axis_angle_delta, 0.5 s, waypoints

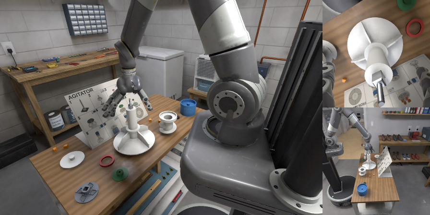R 484 -170 207, 2 3 -100, 76 65 4, 152, tips 0 -92 177, 30 122 159, 0 90 178, -30 123 158. Base. Camera 104 422 605, 31 -81 -49, -94 -35 -1

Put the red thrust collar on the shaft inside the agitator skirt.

position: -0.5 0.6 1.6; gripper: 12.5; thumb: 0.0 1.6 -0.1; index: 0.0 0.2 -0.3; middle: 0.0 -1.9 -0.1; ring: 0.0 0.2 -0.2
base: 0.0 0.0 0.0
